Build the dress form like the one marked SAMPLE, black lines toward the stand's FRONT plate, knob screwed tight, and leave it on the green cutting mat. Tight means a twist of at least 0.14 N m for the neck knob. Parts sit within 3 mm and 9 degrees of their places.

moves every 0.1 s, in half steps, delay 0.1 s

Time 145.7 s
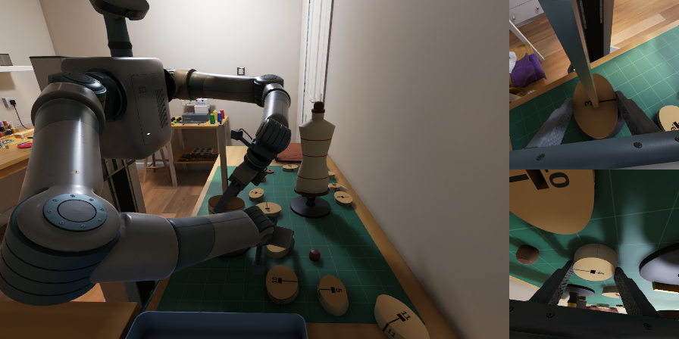C523 R516623407528569566408500539076e442540309 L475593412448583522539500592079e512518481

hold
R499498502 L498500501500500500526
hold
hold
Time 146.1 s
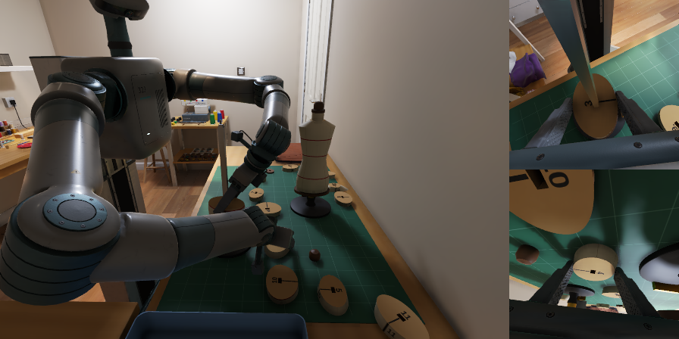C523 R516623407528569566408500539076e442540309 L475593412448583522539500592096e512518480

hold
L499498504
hold
L501496502
L511486497
L528470491498500499500
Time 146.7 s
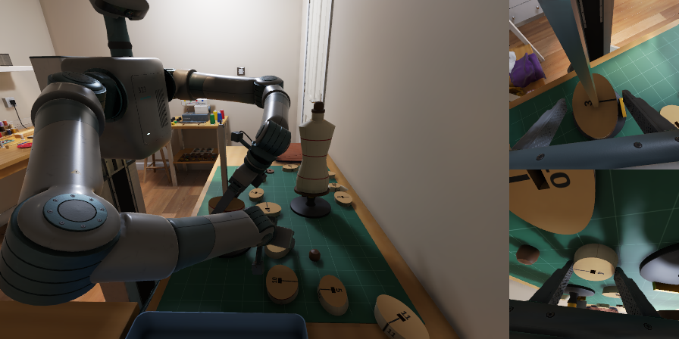C523 R516623407528569566408500539076e442540309 L475593412448583522539500592105e511519480

L550448487497498495500
R497496503 L571432494495494490500
R497482503 L580430525494492484500
R497462503e502478494 L583440566492490479495e532434591
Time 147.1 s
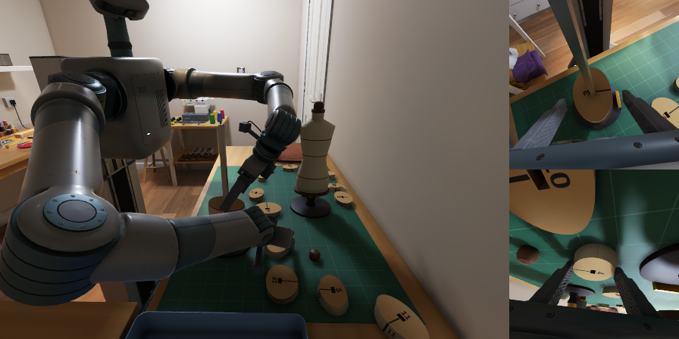C523 R516623407528569566408500539076e442540309 L483585410451585520537500593105e512515480

R497432503500492500500 L576458603490488476500e538436628
R493404504500484500500 L569476626489488474491e536444648
R488380505500472500500 L564492637489488474500e529456658
R482364503502464499500 L560502638489486472495e519462664
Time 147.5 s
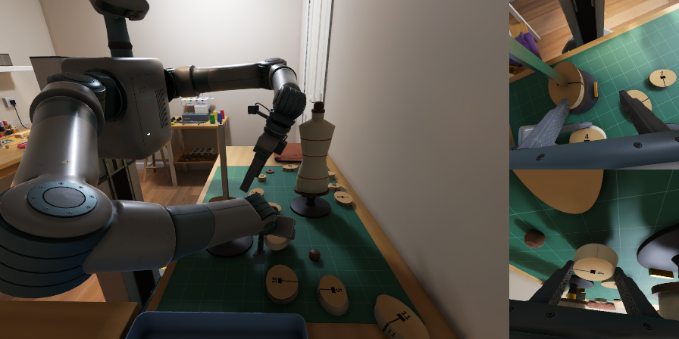C523 R516613407525570567406500535076e442536307 L495579426461591513532500595094e517504498

R479356502502458499500 L559510640490486470500e509468663
R477352502504454499500 L557514640491484468495e499474660
R474354503504452501500 L557518642491484466500e490478657
R474358503504450501500 L559520642492484464500e481480653
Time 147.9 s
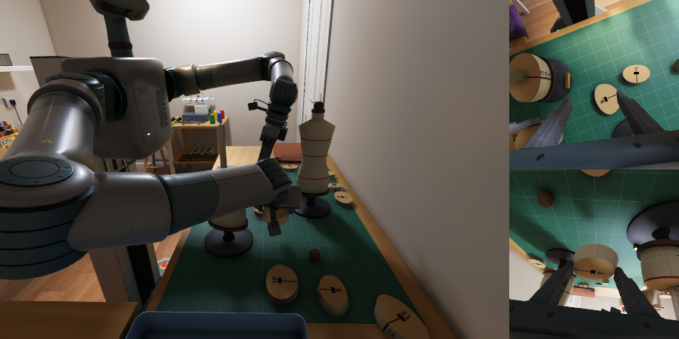C523 R513591407510569572401501514076e441528306 L505581448477597505524501597084e518498525

R474366505502448501500 L559524642494484463500
R474372503502448501500 L559524640494482463500
R473378500502448501500 L559526640494482463500
R471384500502448501500 L561528641495482461500
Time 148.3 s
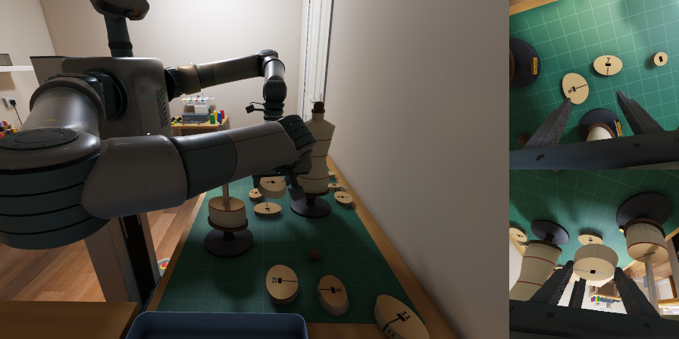C523 R509568407487568572402500482076e448520308 L515586473499600500513500599084e512496555

R471388500502450501500 L561530641495482461500e445516638
R471388500500450500500 L559530640497484462500e440518628
R471390500500450500500 L559530640498484464500
R468390501498448499500 L560532638498484464500
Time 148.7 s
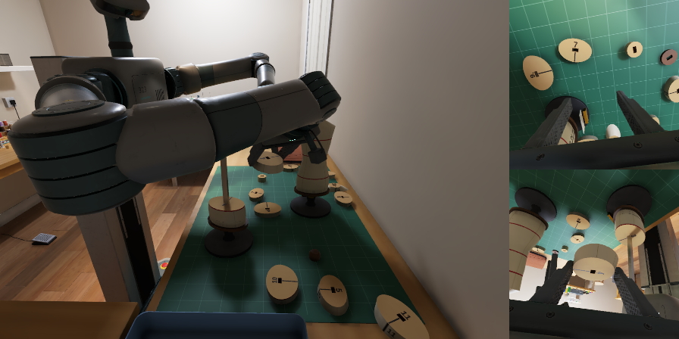C523 R505552406470567568409500460076e454515312 L523590493517598499505500600084e504498572

R466390501498448499500 L562534639499484466500
R463386504498448499500 L559536640501486467500e424542605
R459386505498448499500 L559538640501486469500e419540599
R450386508498450499500 L558540638502488471500
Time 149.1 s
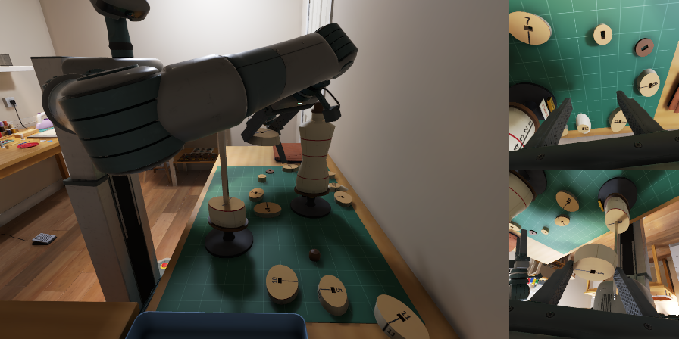C523 R500535407453568556423500436076e463507318 L532596515535594501497500600084e492504590

R433398516498450499500 L558542638502488473500
R414416523498450499500 L558544636502488473500
R400456529498452499500 L556544631503490476500
R396492528498458499500 L551546619504492480500e441532545
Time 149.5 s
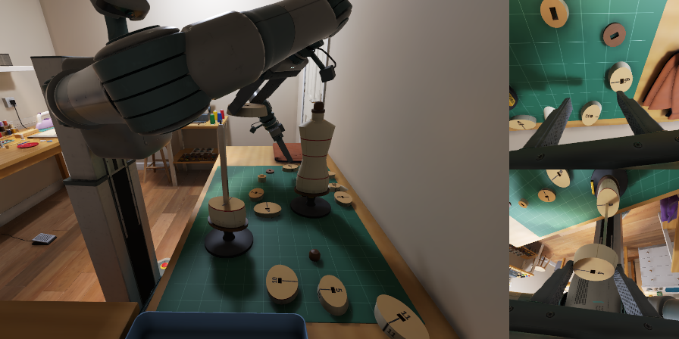C523 R488519410439570538447500415076e471497327 L542604539549587504490501599084e475512607

R410518522500468500500 L541542595502494486500e461520528
R431524515500476500500 L528538567
R457520506 L516524538
L505514518
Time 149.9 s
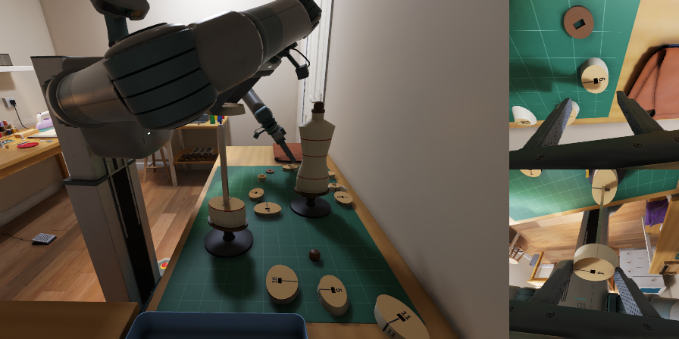C523 R476522412434570528460500408076e472498328 L548610552554584506487501599084e469515611

hold
hold
R496498499
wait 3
L499496498
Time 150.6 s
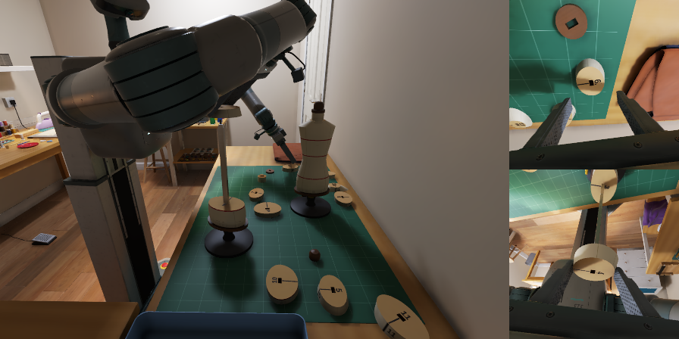C523 R475522412434570528461500408076e471499327 L548611553554584507487500599084e469515611

R497500497 L499496496
hold
L499496496
hold
hold
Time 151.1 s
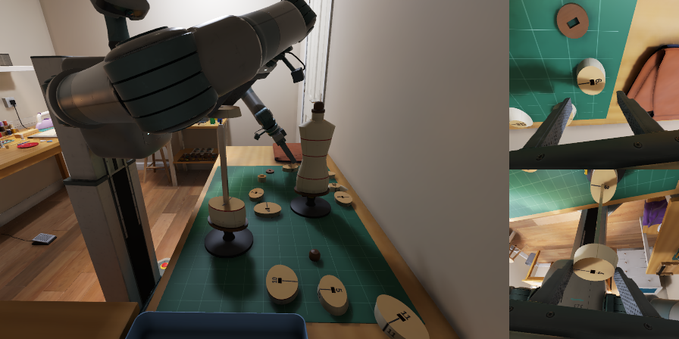C523 R475522412434570528461500408076e471499327 L548611552554584507487500599084e469515611

hold
R494502498
R494504500502498501500
R494512500
R496518501
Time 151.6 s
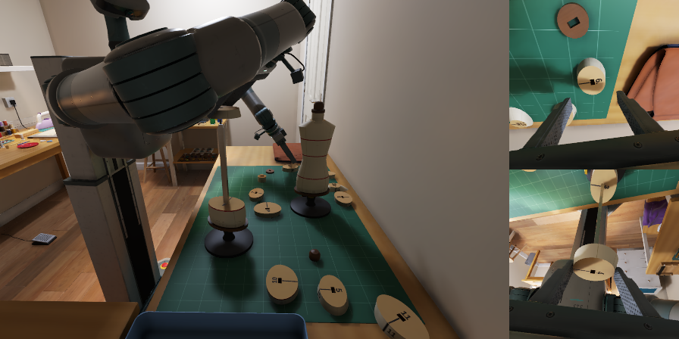C523 R474523412434570528461500408076e471499327 L548611552554584507487500599084e469515610

R496524499
R496528499
R497528497
R499530498
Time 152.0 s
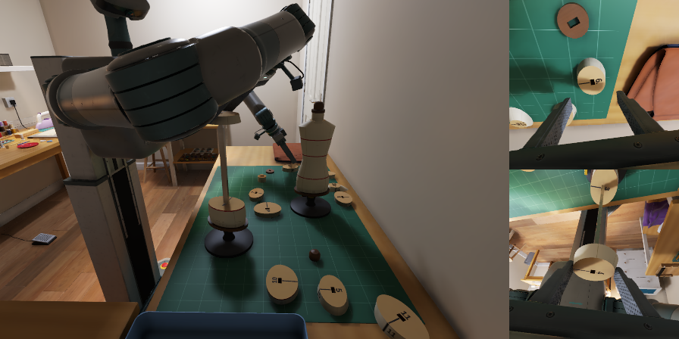C523 R474527412433569528462500408076e471501327 L548611552554584507487500599084e469515610

R499534498
R498544499
R496564499
R496586499e496546493
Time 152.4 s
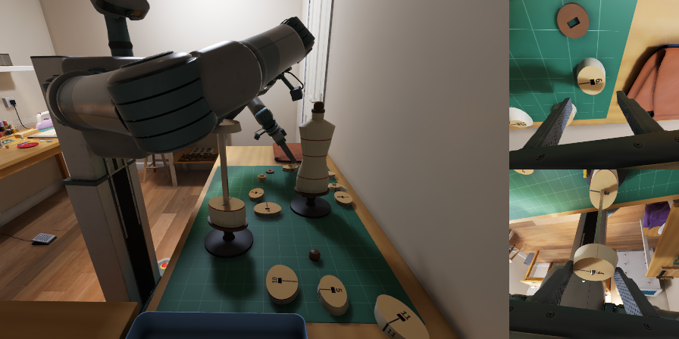C523 R474533412433569528462500408076e471504326 L548611552554584507487500599084e469515610

R499612498e495558490
R499630498e492568491
R499642498e495572496
R497646497e492580498
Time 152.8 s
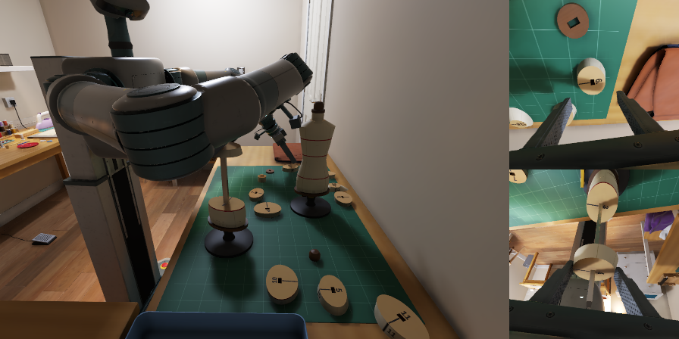C523 R474553412433569528462500408076e470516325 L548611552554584507487500599084e469515611

R497646497e492578500
R497642497
R499628498
R497608497
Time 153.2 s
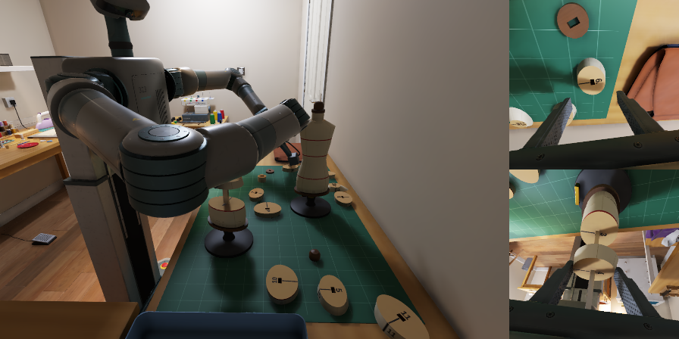C523 R474573412433569528462500408076e469525325 L548611552554584507487500599084e469515611

R497582497
R497558497
R497534497
hold
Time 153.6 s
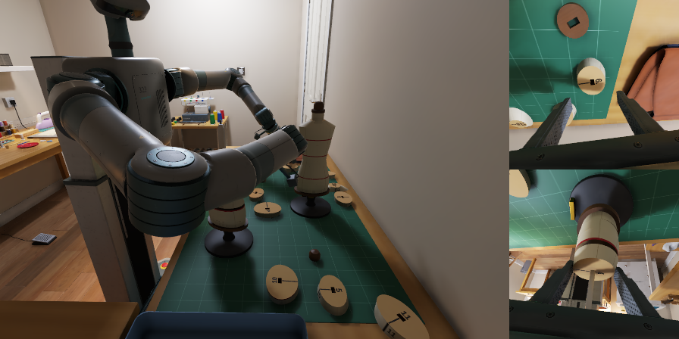C523 R474587412433569528462500408076e468533325 L548611553554584507487500599084e469515611

hold
hold
R499500498498500499527
hold
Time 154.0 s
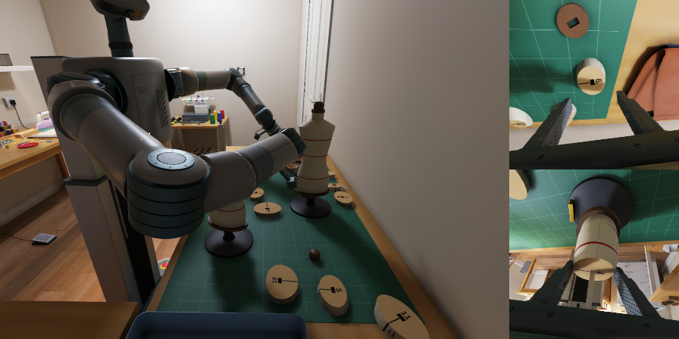C523 R474588412433569528462500408078e468534325 L548611553554584507487500599084e469515611

hold
hold
R501496498
R512486493
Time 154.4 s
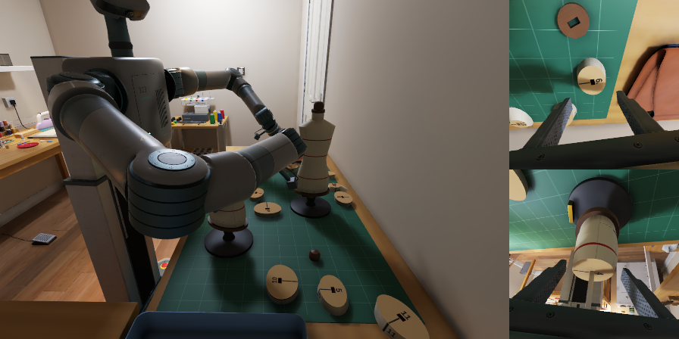C523 R474588412434569527462500408103e468534326 L548611552554584507487500599084e469515610

R530474484
R550462473501492498500
R564456460501482498500
R571462448499470496500e547462539
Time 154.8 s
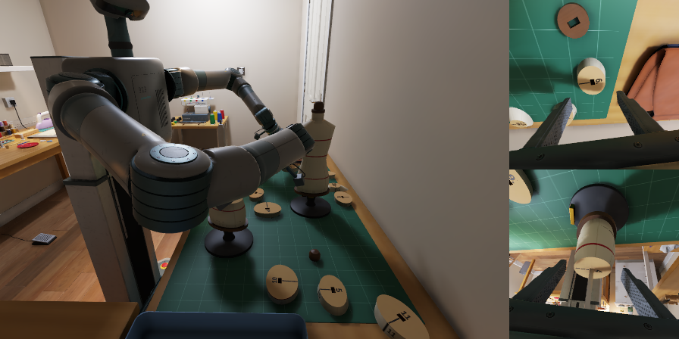C523 R481583409433570525465500406103e471531327 L548611552554584507487500599084e469515610

R572474438499458496497e555448547
R570488433498452493500e556432550
R568498430498448493500e558424557
R564504431498446493500e551424554
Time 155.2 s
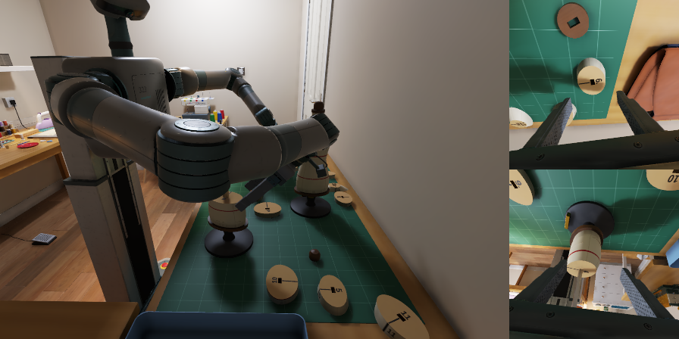C523 R493581400431571509488501401100e478522334 L548611552554584507487500599084e469515610

R561510432498446493495e548428556
R558512436498446491500e542430556
R555514439498446491500e540434557
R554516443500446492500e534436556
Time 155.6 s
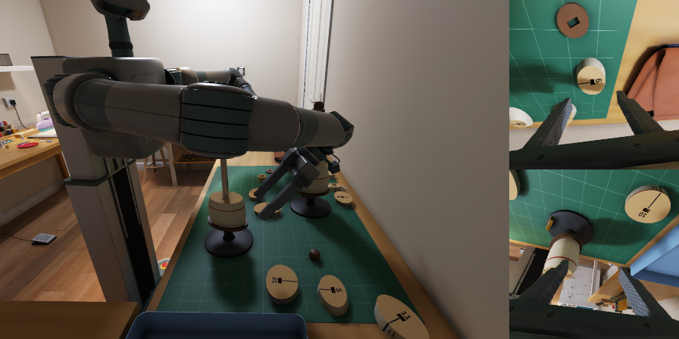C523 R502582391433574491513501401095e484513341 L548611552554584507487500599084e469515611

R552518444500446492500e533440558
R552518444502446492500e527446552
R551520446502446492497
R551522446502446492500
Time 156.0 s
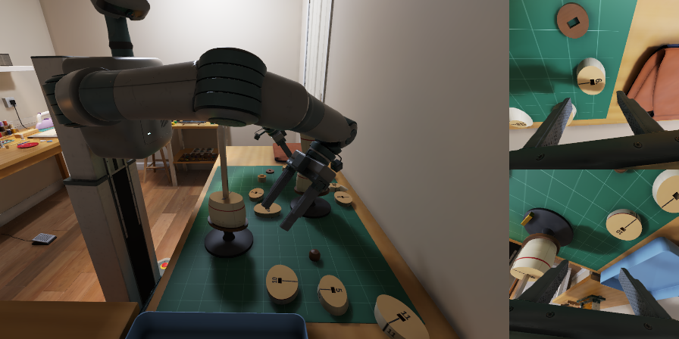C523 R511585383441576473541500409093e488503349 L548611552554584507487500599084e469515611

R552524449502446492500
R552526451502446494500
R551528452504446495500
R553530453504446495500
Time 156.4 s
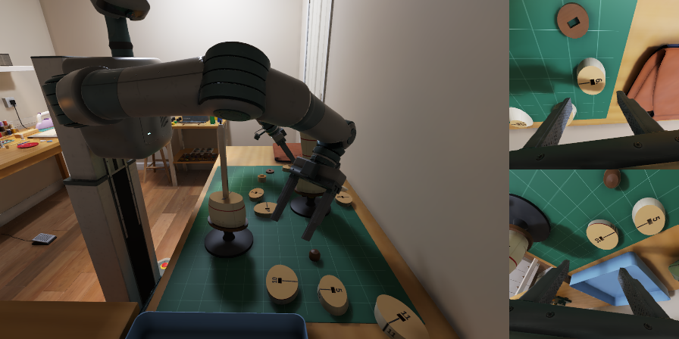C523 R519589375453578459566500425092e490502353 L548611552554584507487500599084e469515611

R554532451506446495500
R556534450506448495500
R559538448506448495500
R561544449506448495500
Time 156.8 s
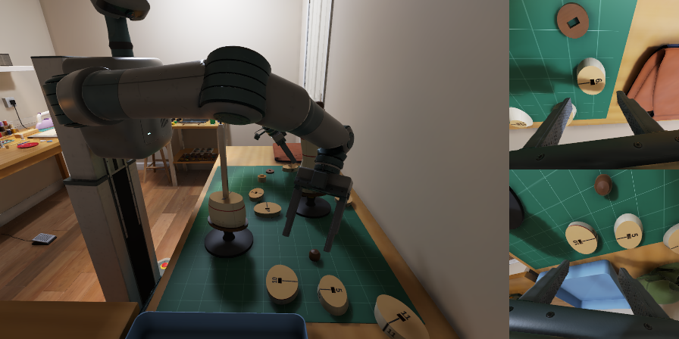C523 R529595368468580450585501447092e490503353 L548611552554584507487500599084e469515611

R561550449506446495500
R560556453505448497500
R555560456505450497500
R543554467505460497500
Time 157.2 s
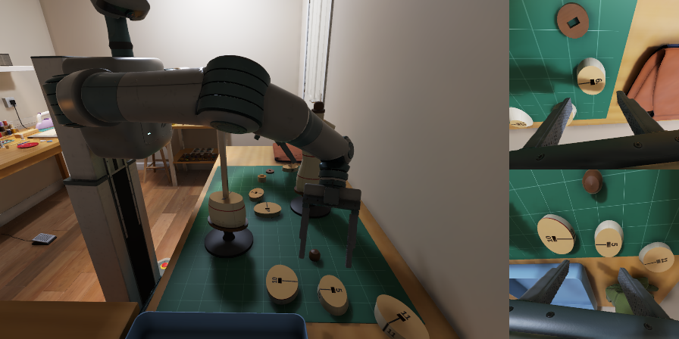C523 R539603360484582446596501473092e490506351 L548611552554584507487500599084e469515611

R528544477503470497500
R514528487502482499500
R506514493501490498500
hold
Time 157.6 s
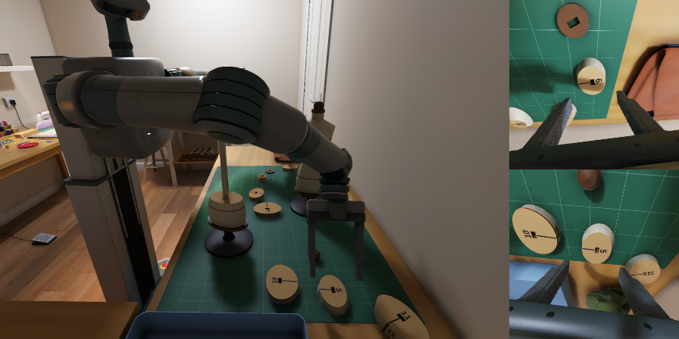C523 R544610357494583445599500490092e489510349 L548611552554584507487500599084e469515611

hold
hold
R497518497
R497538497
R497558497
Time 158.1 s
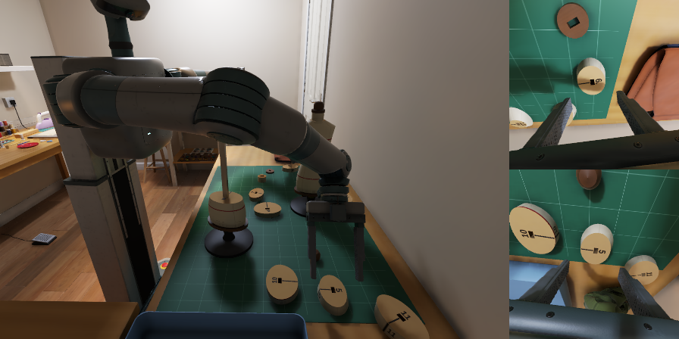C523 R544611357495583445600500490092e489510349 L548611552554584507487500599084e469515611

R499564498
R498556499
R498544499
R498526499
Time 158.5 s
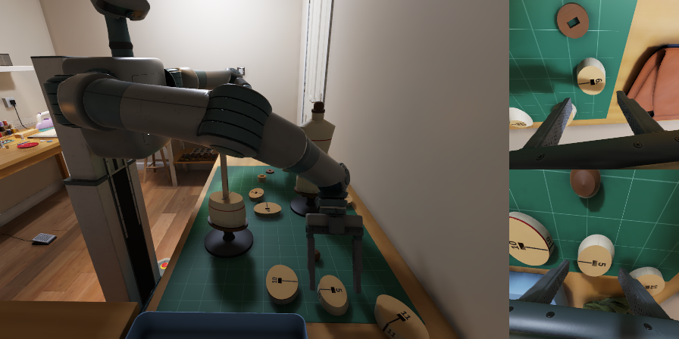C523 R544621357495583445599500490092e490518352 L548611552554584507487500599084e469515611

hold
hold
R498500499500498500473
hold
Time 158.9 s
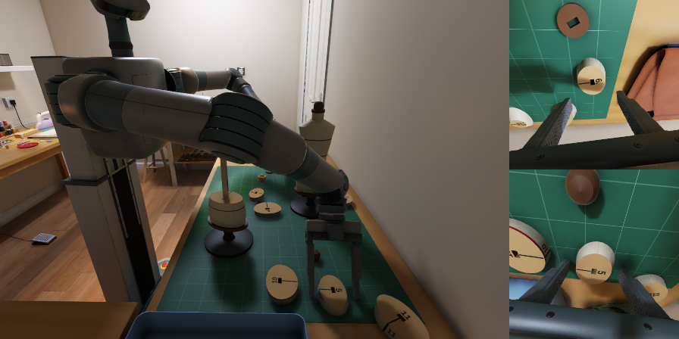C523 R544624357495583445600500490092e490519352 L548611552554584507487500599084e469515611

hold
R498498499502500501494
R498496499
R499482498
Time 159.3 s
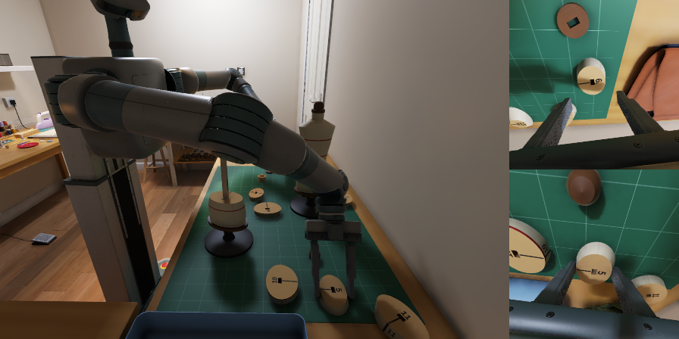C523 R544624357495584445600500491068e490519352 L548611552554584507487500599084e469515611

R496464499501502498500
R487434502501510498500
R474408509502520499500
R456388521502530501500
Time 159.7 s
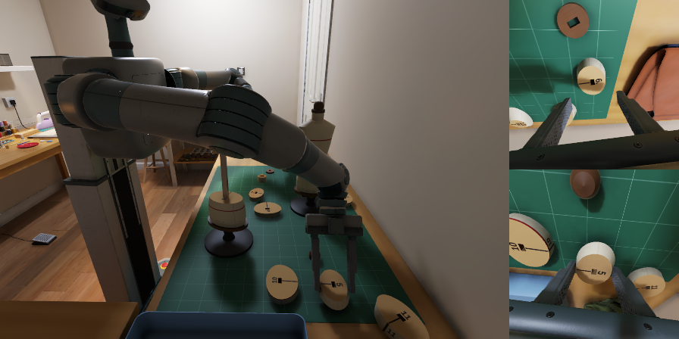C523 R543618357494584446599499488068e489516350 L548611552554584507487500599084e469515611

R442378529504538501500
R429376538504542499500
R422376540504546499500
R421380542504550499500
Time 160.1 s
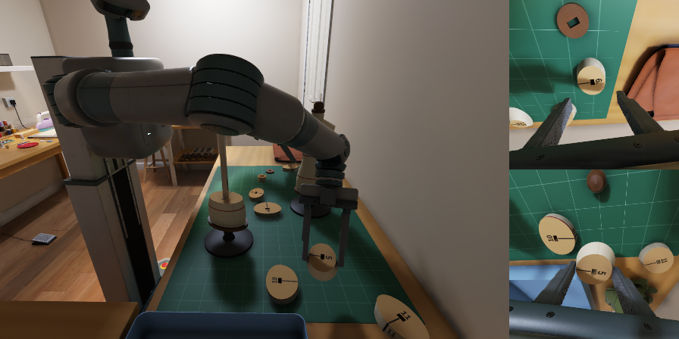C523 R535599362485585450595499469068e487506346 L548611552554584507487500599084e469515611

R421384542502552501500
R426390541502552501500
R430394540502552501500e480442490
R434398539502552501500e478444489
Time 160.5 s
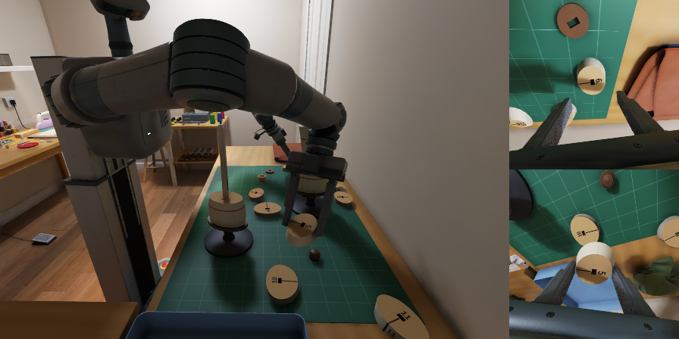C523 R523581368473586457583499445068e483496342 L548611552554584507487500599084e469515611

R439402538502552501500e476446489
R443404540502552501500e478436498
R445406538502552501500e477430502
R448406537502552501500e473434498
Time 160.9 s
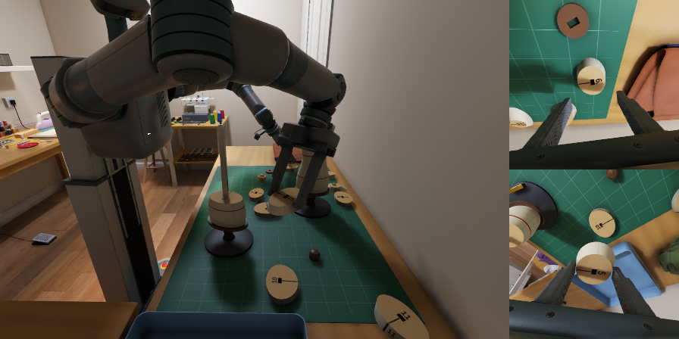C523 R512564374461587469562499421068e478483340 L548611552554584507487500599084e469515611

R450408537500552500500e472442496
R451408538499552502500
R453406538499552502500
R455404539501552502500
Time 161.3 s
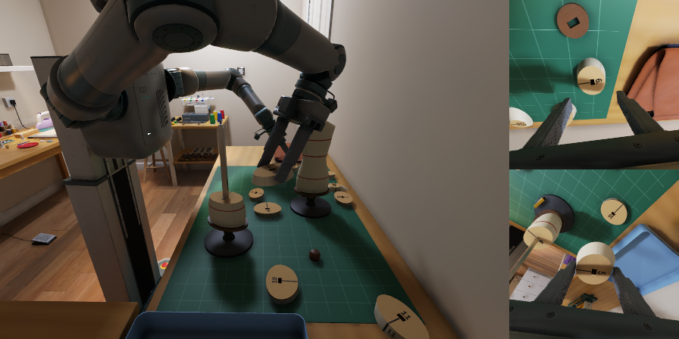C523 R505550380454587481537499407068e472474338 L548611552554584507487500599084e469515611

R457400542501552502500
R456398543501552502500
R455394547501552504500e465446500
R453394555501550504500
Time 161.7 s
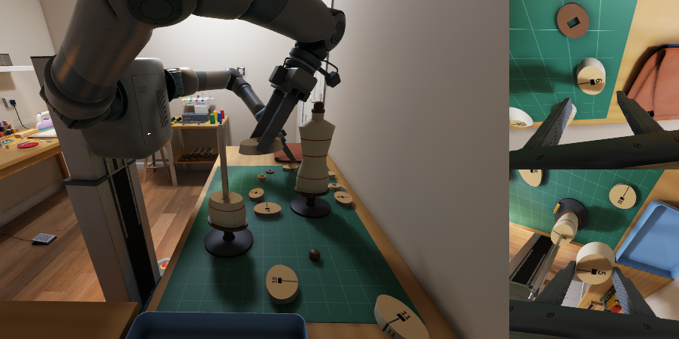C523 R498534387450586495509500400068e466466336 L548611552554584507487500599084e469515611

R450396565501550504500
R440414578501550504500
R428436591501550504500
R419474593503546505500
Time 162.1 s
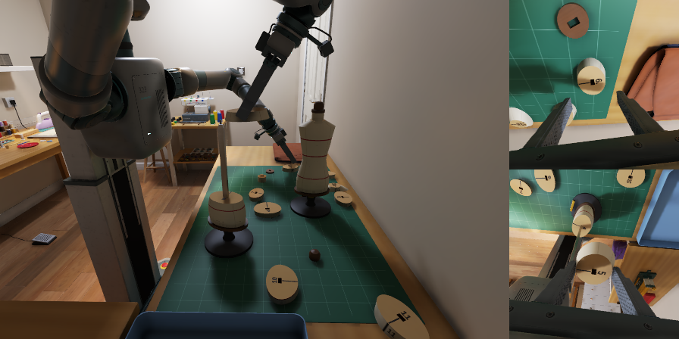C523 R491521397449586507485499401068e461459336 L548611552554584507487500599084e469515611

R416506588503540505500
R427524570503532505500
R443528552503522503500
R464522529
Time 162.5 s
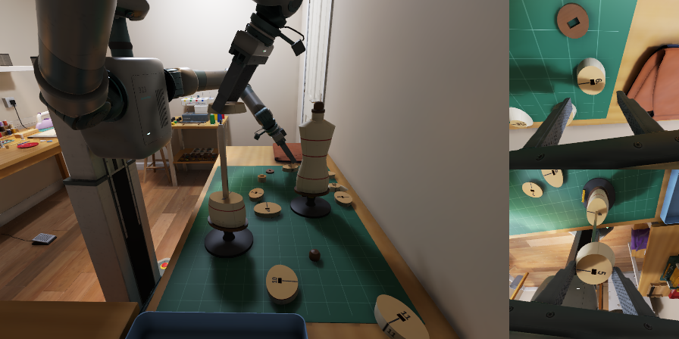C523 R478521410449584518465499406068e456455335 L548611552554584507487500599084e469515611

R479512515502506501500
hold
hold
hold
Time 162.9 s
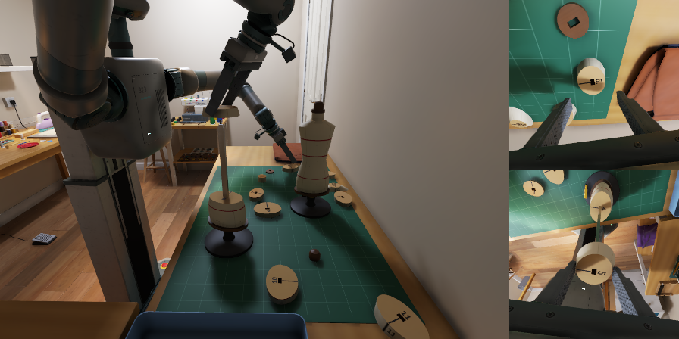C523 R475523413450584521461500408068e455455333 L548611552554584507487500599084e469515610

hold
R496502499 L498516499
R496506499499500502500 L498536499500498500500
R496514499 L499554498
R496520499 L497560497
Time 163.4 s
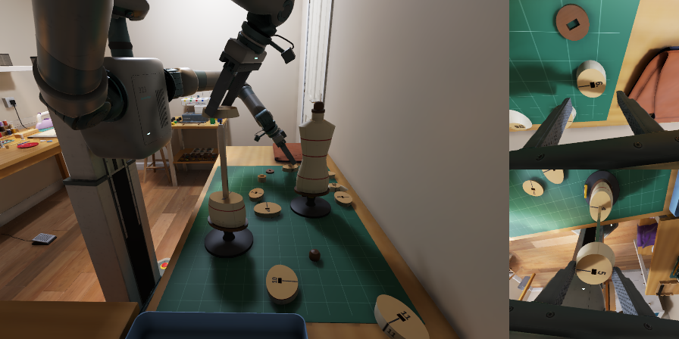C523 R475523413450584521461500408068e455455333 L548614553554584507487500599084e470516610

R496524499 L497552497e514532487
R496526499 L496540499500500500490e509530490
R496528499 L496524499e504524495
R498528499
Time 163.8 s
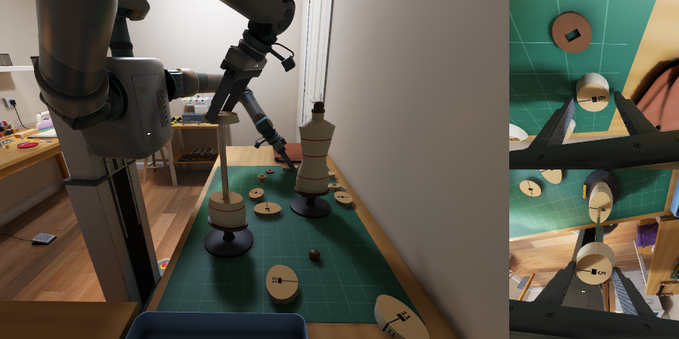C523 R475527413449583521461499408068e456457333 L548623552554584507486500599074e472520608

R499532498 L498504499
R499536498 L500498500501500498460
R497554497 L498498499500500500460
R497574497 L498498499500500500490
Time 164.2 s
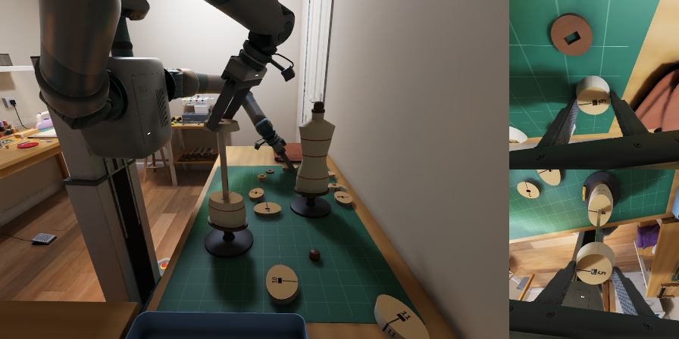C523 R475534413449583521461499408068e458460332 L548624552554584507486500599060e472522608

R498598499 L498498499500500500490
R499620498 L498498499500500500490
R499632498
R499638498501502498500e542566500
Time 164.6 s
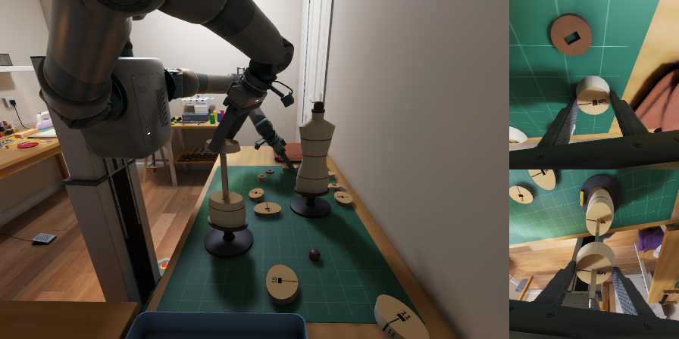C523 R475548413449583521461499408068e462466332 L548624552554584507486500599060e472522608

R497638497e541566504
R497634497
R497618497
R497600497
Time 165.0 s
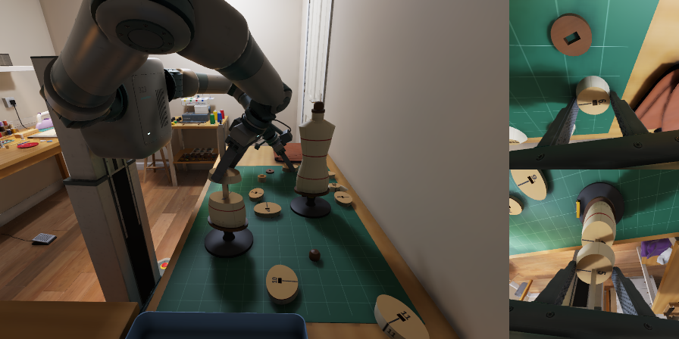C523 R475573413449583522460500408068e470479332 L548624552554584507486500599060e472522608

R497574497
R497552497e516542501
R497530497e511532499
hold
